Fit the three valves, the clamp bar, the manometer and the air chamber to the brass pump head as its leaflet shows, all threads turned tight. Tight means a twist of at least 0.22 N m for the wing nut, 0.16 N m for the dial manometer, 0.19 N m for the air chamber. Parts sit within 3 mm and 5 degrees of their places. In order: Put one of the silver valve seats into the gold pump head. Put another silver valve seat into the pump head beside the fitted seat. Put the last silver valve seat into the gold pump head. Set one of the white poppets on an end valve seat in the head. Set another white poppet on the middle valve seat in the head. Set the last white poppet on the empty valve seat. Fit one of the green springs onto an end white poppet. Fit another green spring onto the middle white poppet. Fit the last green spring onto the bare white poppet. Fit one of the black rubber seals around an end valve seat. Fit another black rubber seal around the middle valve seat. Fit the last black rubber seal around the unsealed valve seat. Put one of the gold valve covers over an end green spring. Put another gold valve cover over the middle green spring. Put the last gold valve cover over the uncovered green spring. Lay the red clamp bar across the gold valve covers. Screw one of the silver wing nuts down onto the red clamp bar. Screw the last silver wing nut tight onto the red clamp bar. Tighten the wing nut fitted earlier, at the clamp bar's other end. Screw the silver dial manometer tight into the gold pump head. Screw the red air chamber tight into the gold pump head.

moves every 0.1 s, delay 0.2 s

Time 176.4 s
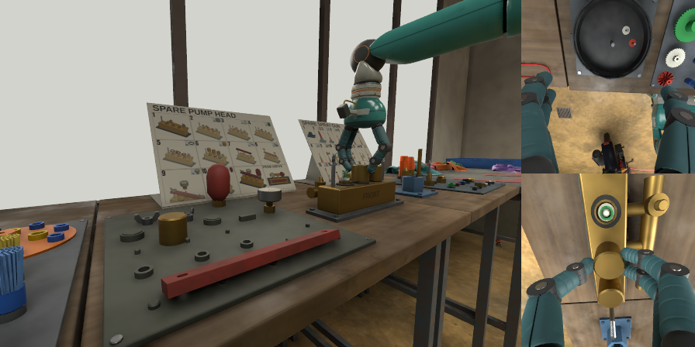C506 R554507381498600502444498583031t500476645i512523646m488523646e599447320 L352482228500600500583500556126t500575645i512426647m488426647e389428163 E466506

Rt500505499i500496499m500496499
Rt500499500i500499500m500499500
Rt500498500i500502500m500502500
Rt500497500i500503500m500503500
Rt500497500i500504500m500504500
hold
Rt500498500i500503500
Rm500502500
Rt500499500
Rt500499500i500501500
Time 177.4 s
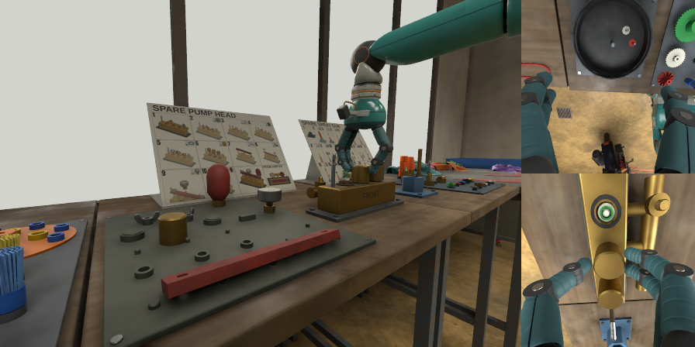C506 R554507381498600502444498583040t500471645i512528646m488528646e599447320 L352482228500600500583500556126t500575645i512426647m488426647e389428163 E466506

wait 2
R499495499
R497489498
R490490494
R481495490500501500500
R471498484500503500500
R461499478500504500500t500497500i500503500m500503500
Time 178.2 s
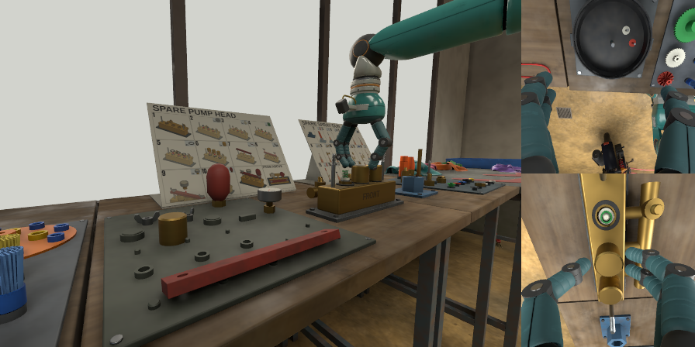C506 R552504380498600502444497583042t500470645i512529646m488529646e599447320 L352482228500600500583500556126t500575645i512426647m488426647e389428163 E466506

R452499472500505500500
R446499469500506500500e482512520
R444500468500507500500
R442500467500508500500
R443501467499508500500
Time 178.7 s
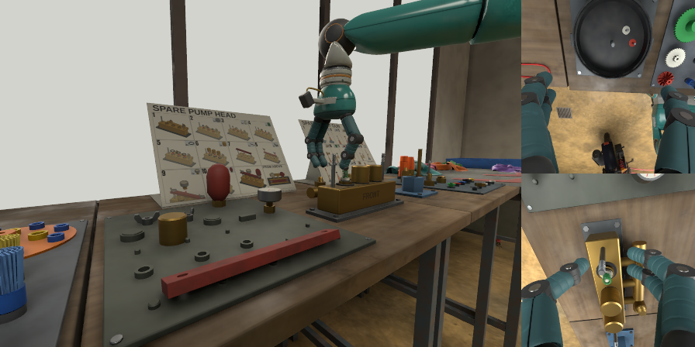C506 R533503369498600502450497586046t500468645i512531646m488531646e594451326 L352482228500600500583500556126t500575645i512426647m488426647e388428163 E466506

R442501467499508501500
R442501467500508501500e450513525
R442502466500508500500e446511521
R443503467500508500500e442509518
R444505468500507500500
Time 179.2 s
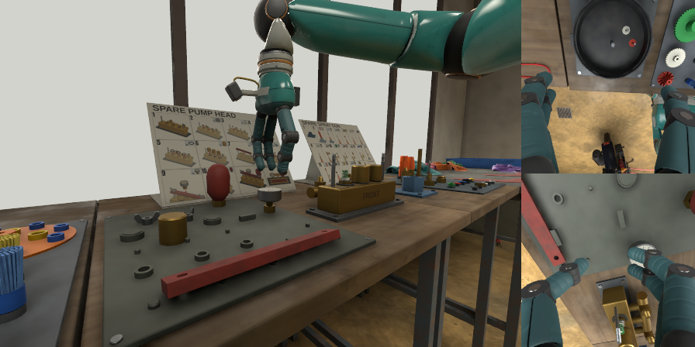C506 R499503350499600502464498593048t500467645i512532646m488532646e573460341 L352482228500600500583500556126t500575645i512426647m488426647e388428163 E466506

R450506471500505500500
R457507475500504501500
R468509481500503501500
R479511487
R489511494
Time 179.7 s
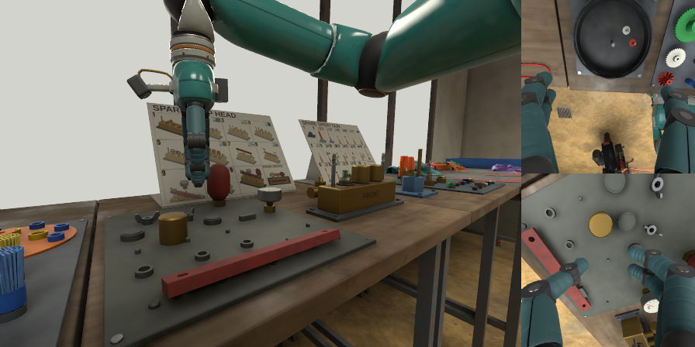C506 R474505335500600502473498596048t500467645i512532646m488532646e543465347 L352482228500600500583500556126t500575645i512426647m488426647e389428163 E466506

R496509499
R500505500
R501502500
hold
hold
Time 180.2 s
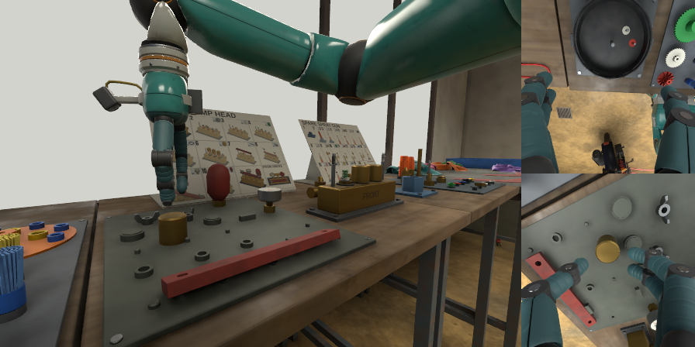C506 R465511330500600502475497597048t500467645i512532646m488532646e537467347 L352482228500600500583500556126t500575645i512426647m488426647e389428163 E466506

R500504500
R500510500t500504500i500497500m500497500
R500515500499501500500t500502500i500498500m500498500
R500517500t500504500i500497500m500497500
R501516500500500500500t500499500i500499500m500499500
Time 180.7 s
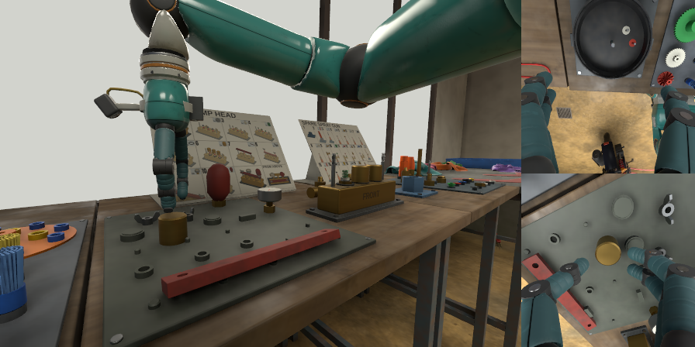C506 R465513330499600502475498597045t500469645i512531646m488531646e537469347 L352482228500600500583500556126t500575645i512426647m488426647e389428163 E466506

R501514500t500499500
R500510500t500499500i500501500
R500507500
hold
hold
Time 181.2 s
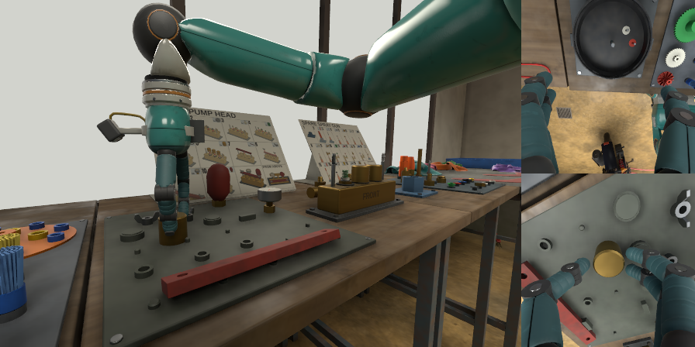C506 R466521330499600502476498597044t500469645i512529646m488529646e538473347 L352482228500600500583500556126t500575645i512426647m488426647e389428163 E466506

Rt500504500i500496500m500496500
Rt500505500i500495500m500495500
hold
Rt500505500i500495500m500495500
Rt500505500i500495500m500495500
Rt500500501
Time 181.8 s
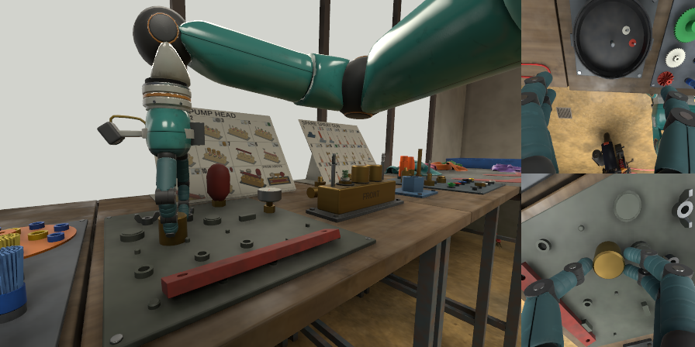C506 R466521331499600502476498597036t500473645i512526646m488525646e538473347 L352482228500600500583500556126t500575645i512426647m488426647e389428163 E466506

Rt500501500i500499500m500499500
Rt500506498i500497499m500497499
Rt500511496i500494498m500494498
Rt500512496i500492498m500492498
hold
Rt500511497i500492498m500492498
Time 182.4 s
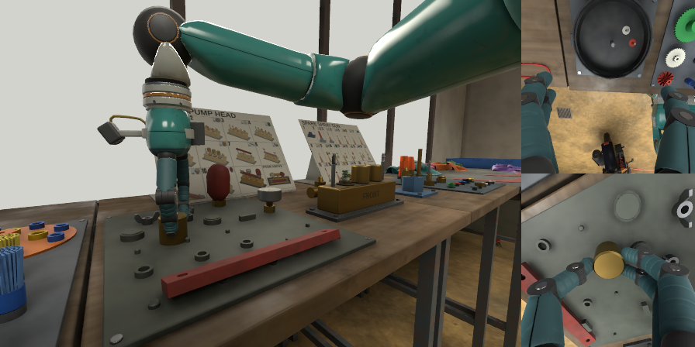C506 R466521331499600502476498597031t500475645i512523647m488523647e538473347 L352482228500600500583500556126t500575645i512426647m488426647e389428163 E466506

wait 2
R500493500
R500484500
R502471502500499500500
R506461504500497500500e504477500
R516453509500496500500e516465499
R526451514500495500500e526464498
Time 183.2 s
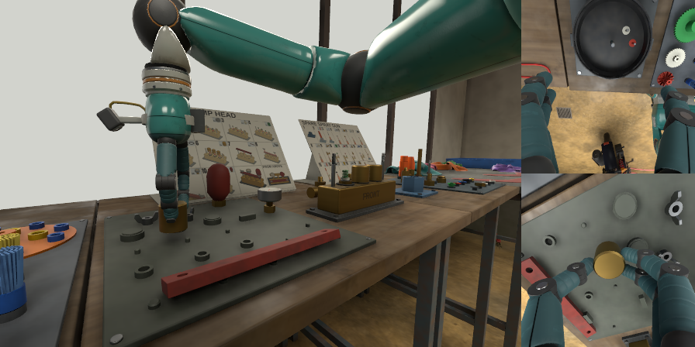C506 R466515331499600502475498597030t500476645i512523646m488522646e538470347 L352482228500600500583500556126t500575645i512426647m488426647e389428163 E466506

R538455521500495500500e539467494
R547462526500494500500e549473491
R554471530499493500500e553483488
R557477532500492500500e553489485
R560486533500493499500e553493481
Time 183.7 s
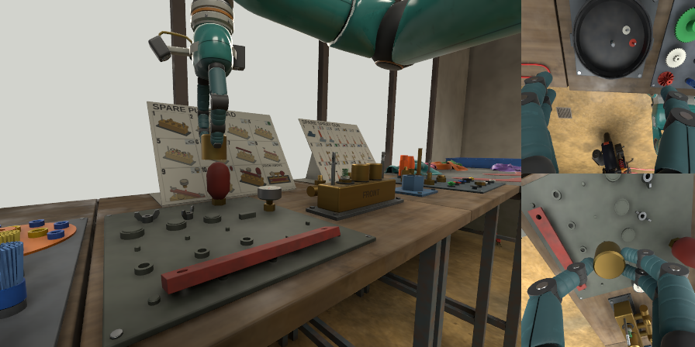C506 R482491340499600502466498594029t500476645i512523647m488522646e555453345 L352481228500600500583500556126t500575645i512426647m488426647e389428163 E466506

R560489534500493499500
R561494534500492499500
R560497534500492500500
R559501532500493500500
R556506531500494499500
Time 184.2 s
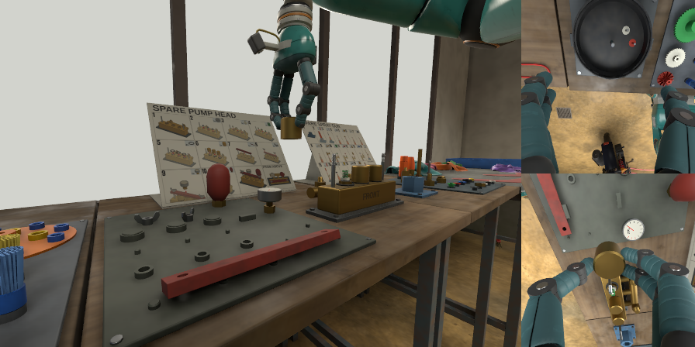C506 R514484357498600501454498589029t500476645i512523647m488522646e582449334 L352482228500600500583500556126t500575645i512426647m488426647e389428163 E466506

R545514525501495499500
R534521519501496500500
R520525512
R509525505
R503520501
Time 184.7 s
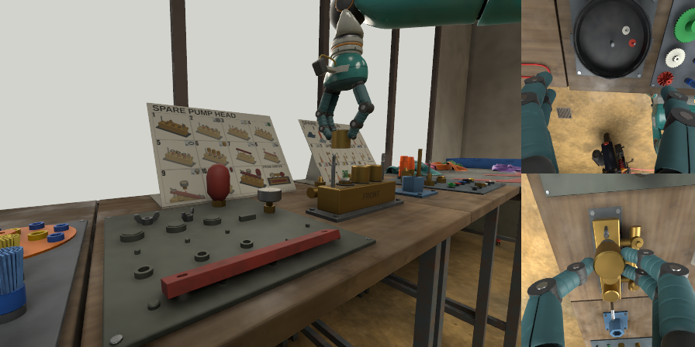C506 R540489372498600501445498583029t500476645i512523647m488522647e596447323 L352482228500600500583500556126t500575645i512426647m488426647e388428163 E466506

R501512500
hold
hold
R499499500
hold
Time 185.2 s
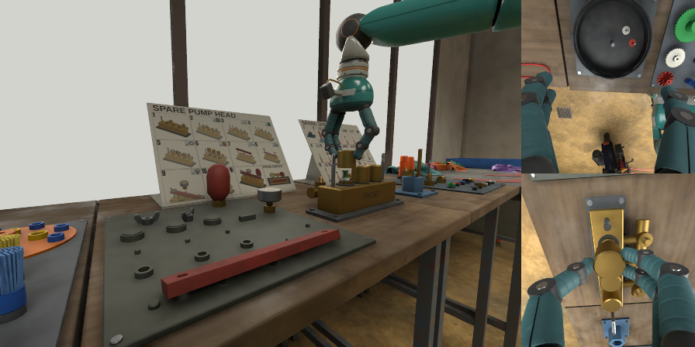C506 R543498373498600502444498583029t500476645i512523647m488522647e598447321 L352482228500600500583500556126t500575645i512426647m488426647e389428163 E466506

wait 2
R500500500
hold
R500502500
R500504500
R500505500
R500505500
R500505500
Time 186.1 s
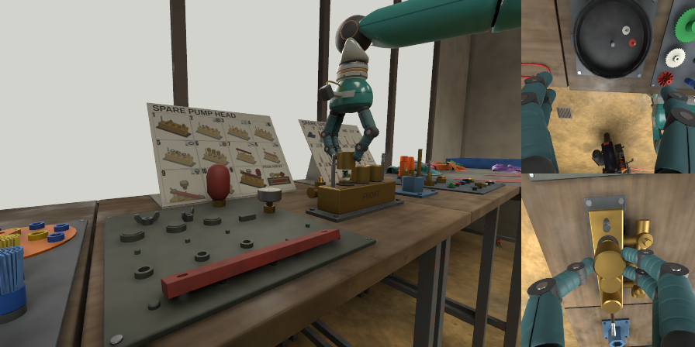C506 R543499373498600502444498583029t500476645i512523647m488522647e598447321 L352482228500600500583500556126t500575645i512426647m488426647e388428163 E466506

R500505500
R500505500
R500505500
R500505500
R500505499
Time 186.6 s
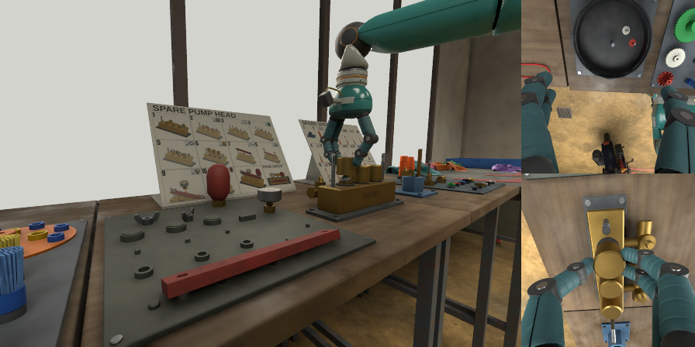C506 R543502373498600502444497583029t500476645i512523647m488522647e598448321 L352482228500600500583500556126t500575645i512426647m488426647e389428163 E466506

R500505500
R500504500
R500504500
R500505500
R500504500
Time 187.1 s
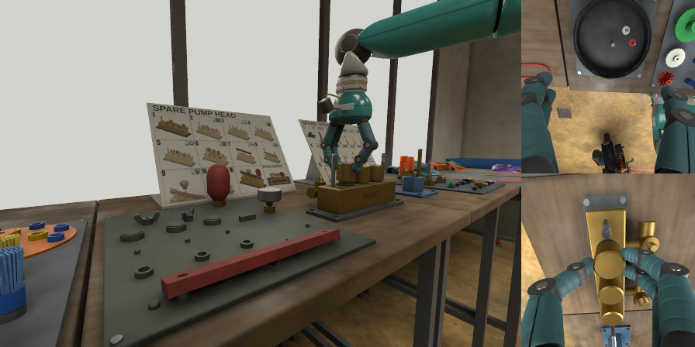C506 R543505374498600502445497583029t500476645i512523647m488522647e598448321 L352482228500600500583500556126t500575645i512426647m488426647e389428163 E466506

hold
hold
hold
R500500500t500505499i500496499m500496499
Rt500499500i500499500m500499500
Rt500499500i500502500m500502500
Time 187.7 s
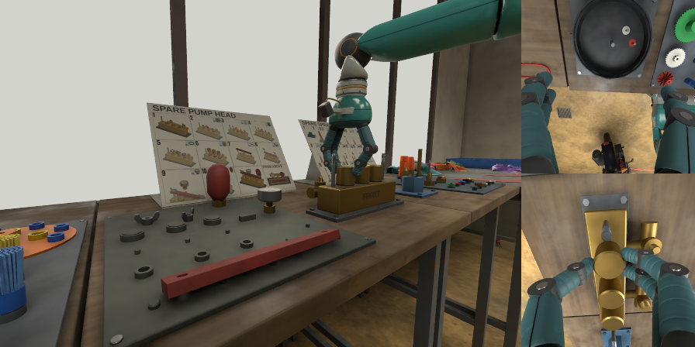C506 R543507373498600502445497583029t500476645i512523647m488522646e598448321 L352482228500600500583500556126t500575645i512426647m488426647e389428163 E466506

Rt500498500i500503500m500503500
Rt500497500i500504500m500504500
Rt500495500i500505500m500505500
Rt500496500
Ri500502500
hold
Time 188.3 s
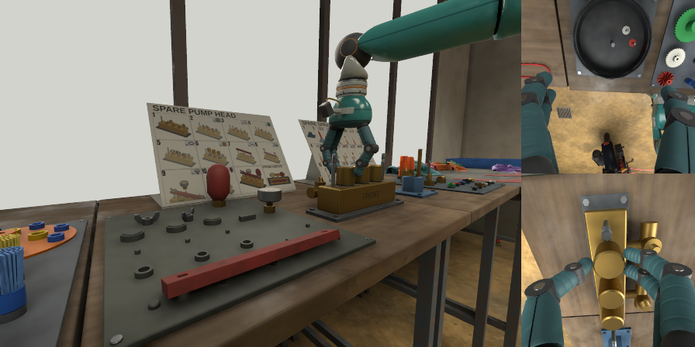C506 R543507374498600502445497583038t500472646i512527647m488526647e598448321 L352482228500600500583500556126t500575645i512426647m488426647e389428163 E466506

hold
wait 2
R500493500
R500485500
R500479500
R500480500
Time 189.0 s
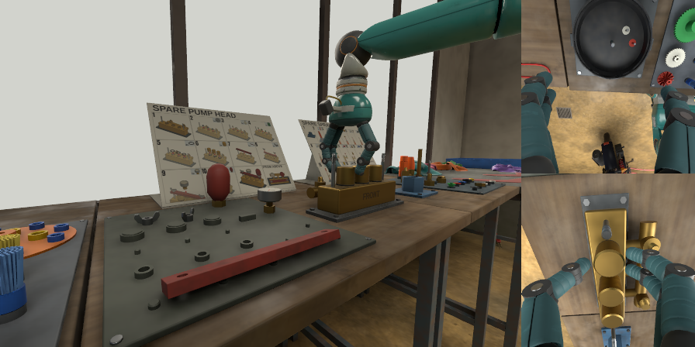C506 R543505374498600502444497583043t500469646i512529647m488529647e598448321 L352482228500600500583500556126t500575645i512426647m488426647e388428163 E466506

R500487500
hold
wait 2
Rt500498501i500502501m500503501
Rt500487503i500513503m500513503
Rt500475504i500527503m500527503
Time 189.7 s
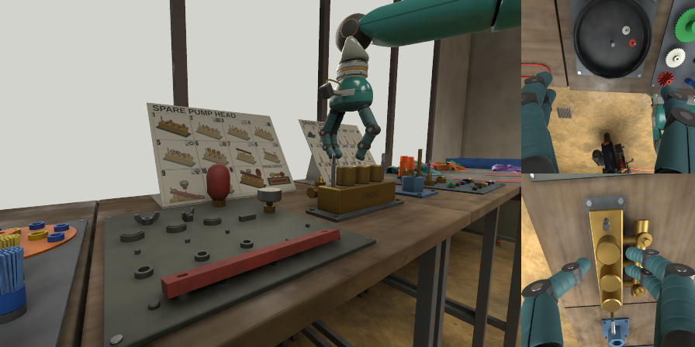C506 R543498373498600502444497583043t500469646i512529647m488529647e598447321 L352482228500600500583500556126t500575645i512426647m488426647e389428163 E466506

Rt500464501i500539500m500538500
Rt500466497i500530498m500530498
Rt500479496i500521496m500521496
Rt500489496
Rt500496498
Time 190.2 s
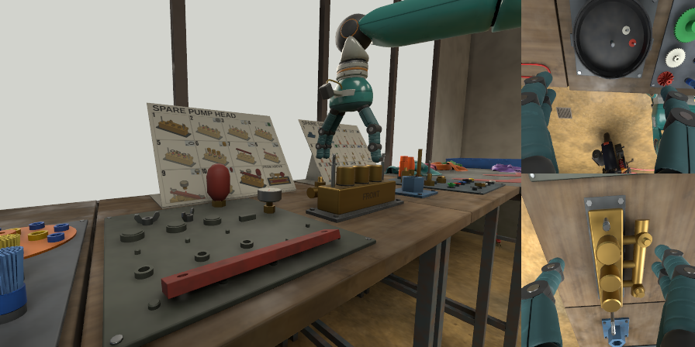C506 R543498373498600502444497583119t500431648i512567649m488567649e598447321 L352482228500600500583500556126t500575645i512426647m488426647e389428163 E466506

Rt500498499
R500496500t500508500i500492500m500492500
R500490499t500513500i500488500m500488500
R496489495t500512500i500489500m500489500
R490493489499500499500t500509499i500490499m500490499
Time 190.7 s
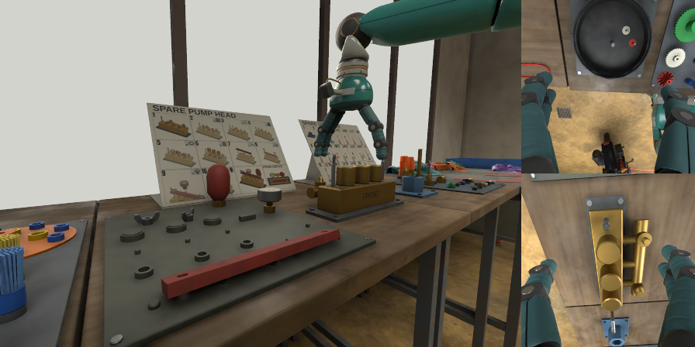C506 R543497373498600502444497583123t500429646i512569647m488569647e598447321 L352482228500600500583500556126t500575645i512426647m488426647e389428163 E466506

R482497480t500507500i500490500m500489500
R475499472499499499500t500506500i500489500m500489500
R468500463498499499500t500506500i500488500m500488500
R462501455497500499500t500507500i500489498m500489497
R458503451497500498500t500507500i500489494m500489493
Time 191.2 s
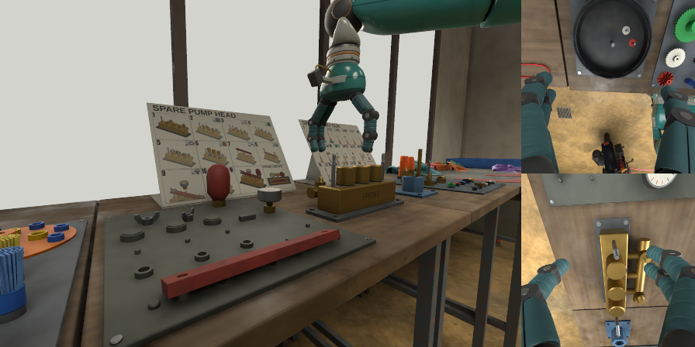C506 R534495363500600500444499583092t500443646i512552647m488552647e597448322 L352482228500600500583500556126t500575645i512426647m488426647e389428163 E466506

R456504449496500498500t500508500i500488488m500488487e475506522
R456506450496500498500t500508498i500488486m500488487
R456509450496500498500t500509494i500489489m500489490
R457514450496500498500t500509491i500491494m500495495
R458518451496500498500t500510488i500497498m500497498
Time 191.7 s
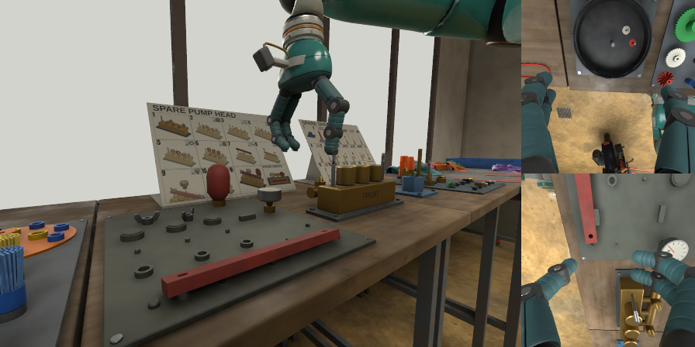C506 R511497337504600495444506582061t500454645i512533634m488532634e585451333 L352482228500600500583500556126t500575645i512426647m488426647e388428163 E466506

R463523456496500499500t500511489i500497500m500497500
R469528464497500499500t500510492m500497500
R478531475t500507497i500499500m500499500e470513509
R488531485499500500500t500498504i500496499m500497499e482513504
R495525493499500500500t500494503i500499500m500499500
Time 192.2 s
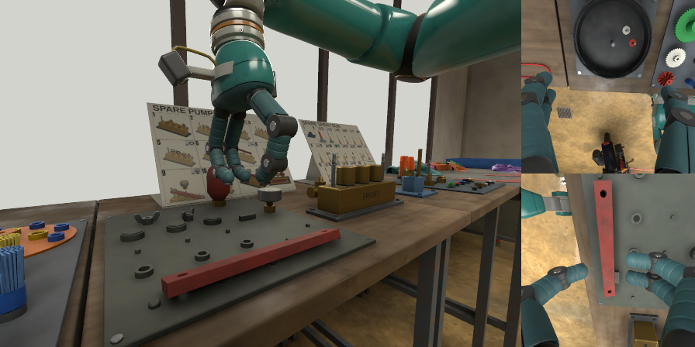C506 R493507315507599490444513582041t500469630i512527631m488527631e559459345 L352482228500600500583500556126t500575645i512426647m488426647e389428163 E466506

R498517498t500503499i500499500
R499509500t500505496i500501500
Rt500505497
hold
hold
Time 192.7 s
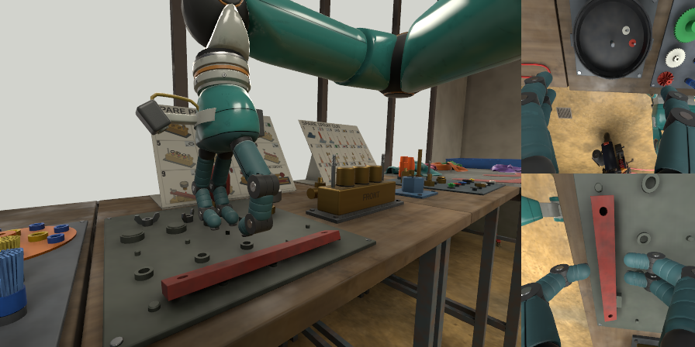C505 R497524308508599489443514581036t500472630i512525631m488526631e561470344 L361487223500600500582500557126t500575645i512426647m488426647e398433158 E466506

R503504501i500499500m500499500
R507508502t500503499i500497499m500497499
R511510505499500500500t500501500i500499500m500499500
R514510507t500504499i500496499m500496499
R516510508t500501500i500499500m500499500
R516511508499500499500t500503499i500497499m500497499
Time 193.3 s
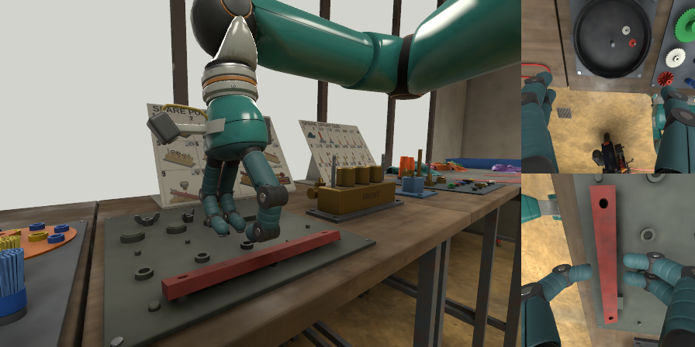C505 R499527309508599488443514581033t500474629i512524630m488524630e564471344 L361487223500600500582500557126t500575645i512426647m488426647e398433158 E466506

R513511506t500499501i500501501m500501501
R509511503t500499501
R505508501
R502506500m500501500
hold
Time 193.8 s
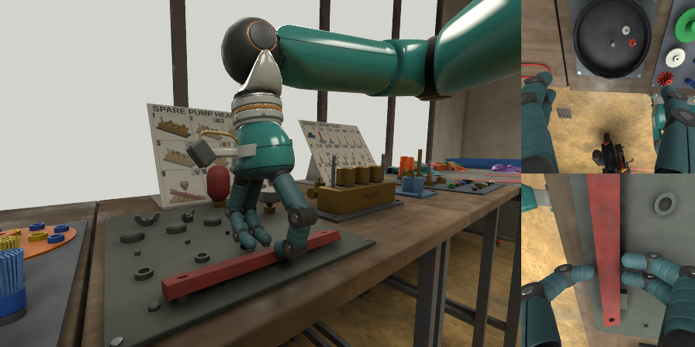C505 R506533313509599487443516580030t500476629i512523630m488523630e573472342 L361487223500600500582500557126t500575645i512426647m488426647e398433158 E466506

hold
Rt500505500i500496500m500496500
Rt500506500i500495500m500495500
Ri500495500m500495500
Rt500503500i500501500m500500499
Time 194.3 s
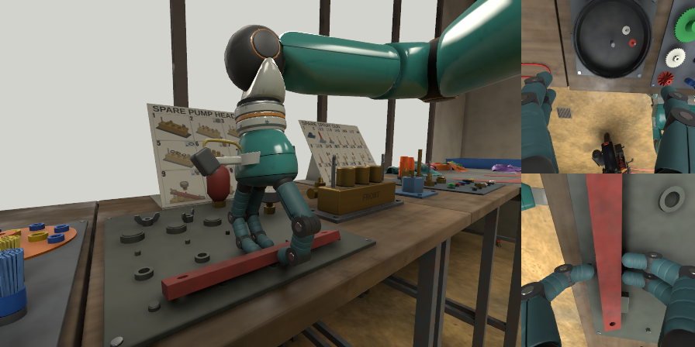C505 R507534313509599487443516581028t500477630i512522631m488522631e573472342 L361487223500600500582500557126t500575645i512426647m488426647e398433158 E466506

R500500499t500500499i500498499m500498499
Rt500505496i500493497m500494497
Rt500510493i500488494m500489495
Rt500511493i500488494m500488495
Rt500512494i500488495
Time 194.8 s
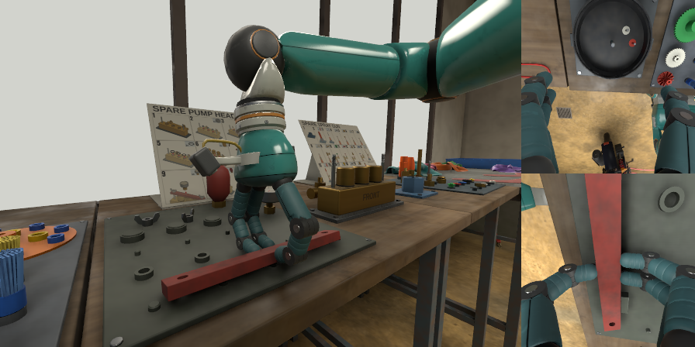C505 R507534313509599487443516581022t500480629i512520630m488520630e573472342 L361487223500600500582500557126t500575645i512426647m488426647e398433158 E466506

hold
Rt500513493
Ri500490496
hold
R500499500
R500494500
R500487500
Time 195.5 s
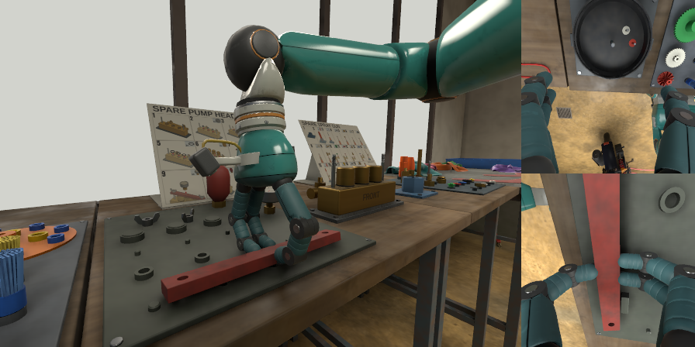C505 R507534312509599487443516581021t500480629i512518630m488518629e573472342 L361487223500600500582500557126t500575645i512426647m488426647e398433158 E466506

R501478501
R502469503501500501500
R506462508
R511459514502501501500
R517460521502501501500
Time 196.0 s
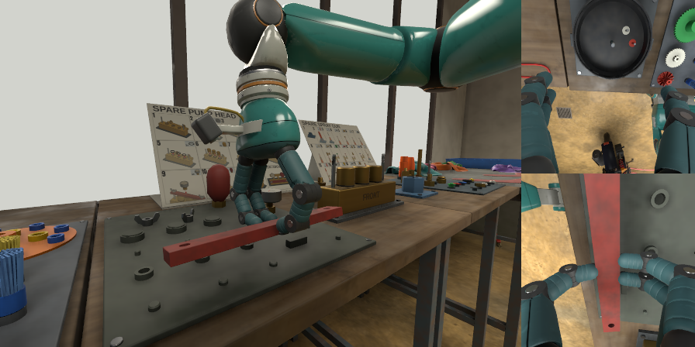C505 R508524313508599488443515581021t500481630i512518630m488518630e575468341 L361487223500600500582500557126t500575645i512426647m488426647e398433158 E466506

R522463526502500502500
R526468532503500502500
R529474535503500501500
R531480537503500501500
R531483538503500502500
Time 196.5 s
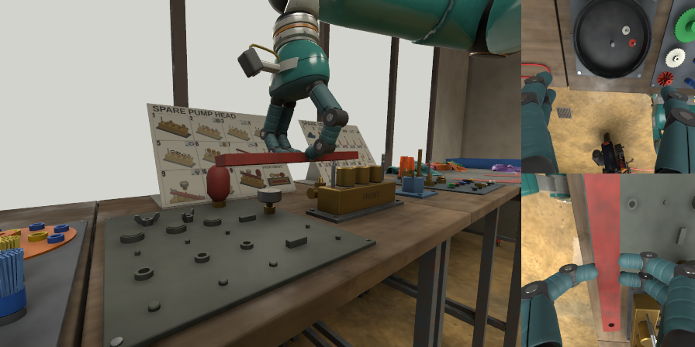C505 R518505327505600492443509582021t500481630i512518630m488518630e588458334 L361487223500600500582500557126t500575645i512426647m488426647e398433158 E466506

R532486538503500502500
R532489538503500501500
R532492539503500501500
R532493540503500502500
R533494540503500502500
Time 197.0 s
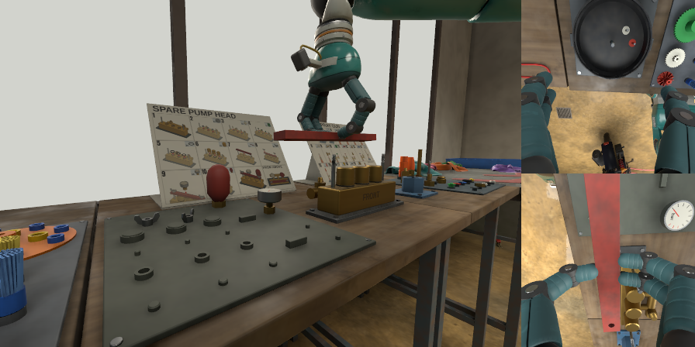C505 R535498348501600496443504582021t500481630i512518630m488518630e602453323 L361487223500600500582500557126t500575645i512426647m488426647e398433158 E466506

R533496539503500501500
R532497539503500501500
R530498537503500501500
R526501532
R521505526502500500500
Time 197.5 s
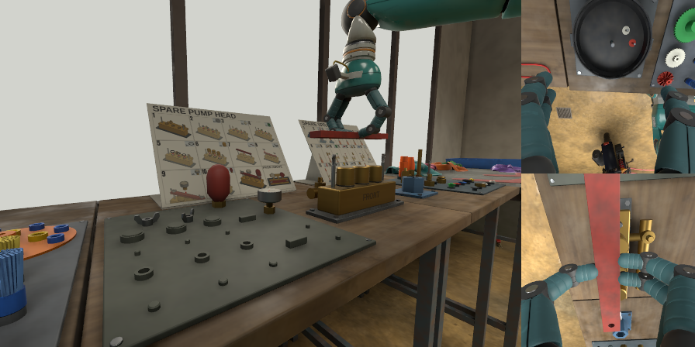C505 R553496370498600501443498582021t500481630i512518630m488518630e606451317 L361487223500600500582500557126t500575645i512426647m488426647e398433158 E466506

R513510517
R507512509t500513491m500490497
R503511503
R501507501
R500503499
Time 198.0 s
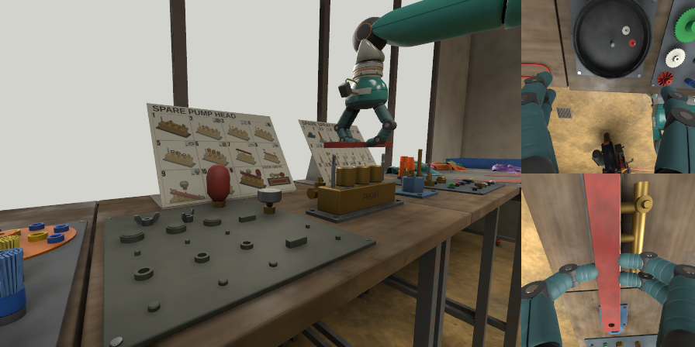C505 R561501380497600503443496582021t500481629i512518630m488518630e606452318 L361487223500600500582500557126t500575645i512426647m488426647e398433158 E466506

hold
hold
R499498500
hold
R499499500498500499500
R499500499497500498500
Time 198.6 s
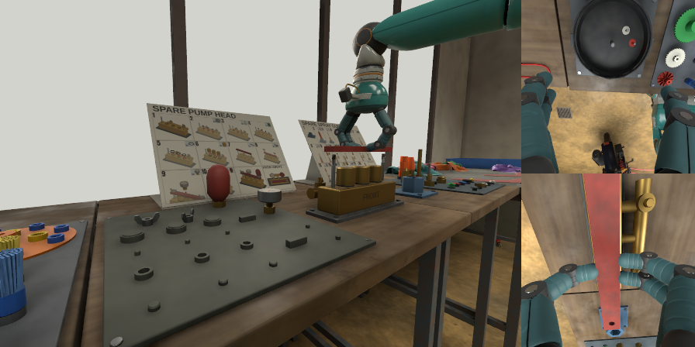C505 R561503380498600503443496582021t500481629i512518630m488518631e606452318 L361487223500600500582500557126t500575645i512426647m488426647e398433158 E466506

R499502500
R500503499
R500504499
R500503499
R499504500
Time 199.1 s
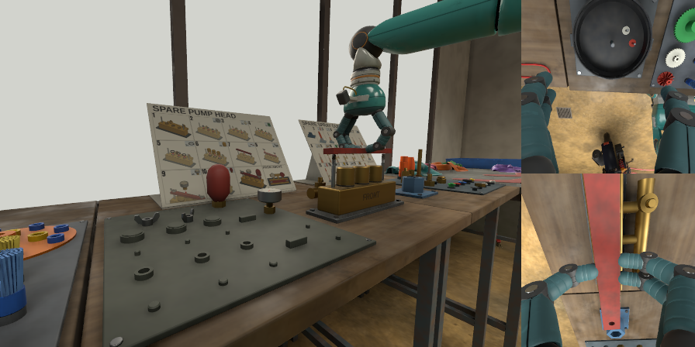C505 R561505380499600501443499582021t500481629i512518630m488518631e605453319 L361487223500600500582500557126t500575645i512426647m488426647e398433158 E466506

R499504500
R500504500
R500504499
R500505499
R500504500
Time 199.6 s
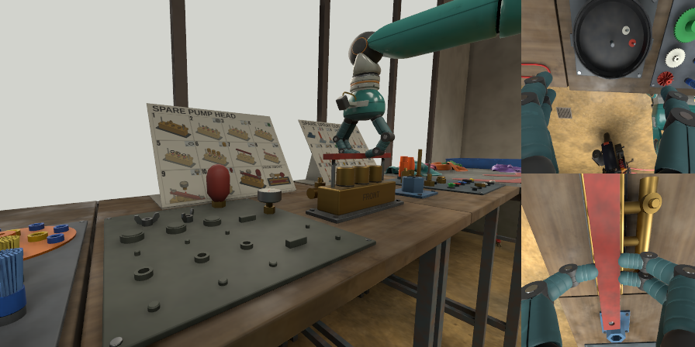C505 R560507380499600501443499582021t500481629i512518630m488518631e605453319 L361487223500600500582500557126t500575645i512426647m488426647e398433158 E466506

R499504500
R499504500
R500504500
R500504500
hold
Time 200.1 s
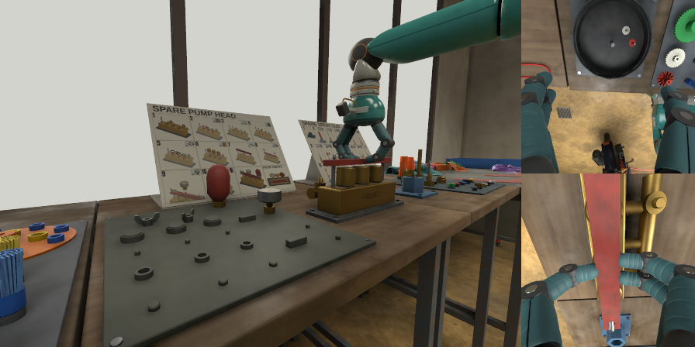C505 R560510380499600501443499582021t500481629i512518630m488518631e605453319 L361487223500600500582500557126t500575645i512426647m488426647e398433158 E466506

hold
R500502499t500510494i500492497m500492497
Rt500504498i500497499m500497499
Rt500499500i500501500m500501500
Rt500498500i500502500m500502500
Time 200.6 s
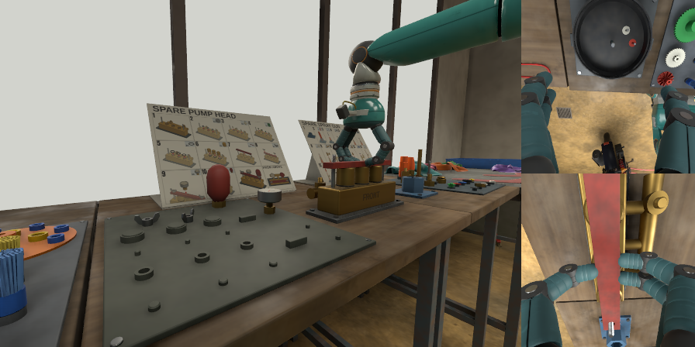C505 R560512380499600501443499582021t500481629i512518630m488518630e605453319 L361487223500600500582500557126t500575645i512426647m488426647e398433158 E466506

Rt500497500i500503500m500503500
Rt500496500i500504500m500504500
Rt500494501i500506500m500506500
Rt500494501i500504500m500504500
Rt500497500
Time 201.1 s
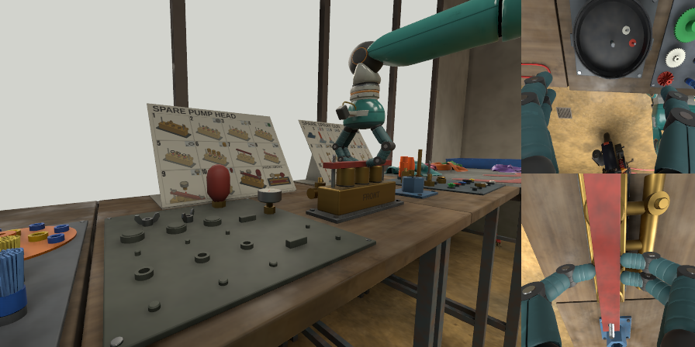C505 R560512380499600501443499582026t500478629i512521630m488521630e605453319 L361487223500600500582500557126t500575645i512426647m488426647e398433158 E466506

Rt500500499
hold
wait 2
R500491500
R500482500
R500476500
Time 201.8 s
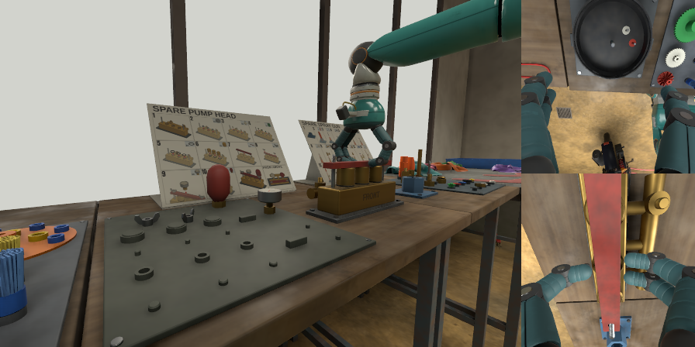C505 R561512380499600500443499582035t500473629i512525630m488525631e605453319 L361487223500600500582500557126t500575645i512426647m488426647e398433158 E466506

R500477500
R500485501
hold
hold
hold
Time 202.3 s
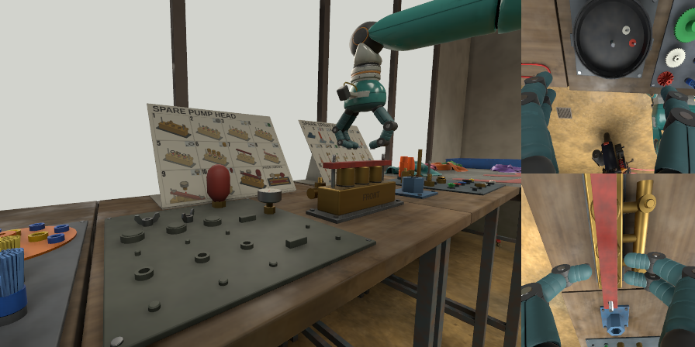C505 R561502380499600501443499582035t500473629i512525630m488525631e605453320 L361487223500600500582500557126t500575645i512426647m488426647e398433158 E466506

Rt500499502i500502502m500502502
Rt500490510i500512511m500512511
Rt500473517i500530517m500530517
Rt500461514i500537514m500537514
Rt500465508i500533507m500533507
Rt500479501
Rt500488499i500512499m500512499
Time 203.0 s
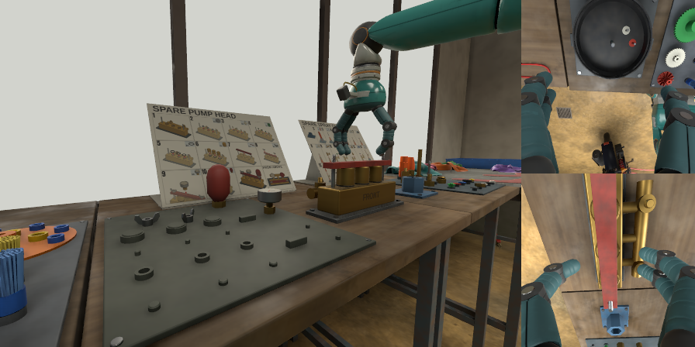C505 R561502380499600501443499582084t500450645i512551647m488551647e605453320 L361487223500600500582500557126t500575645i512426647m488426647e398433158 E466506

hold
hold
R499494500t500511499i500492499m500492499
R497489499i500488500m500488500
R489490496t500510499
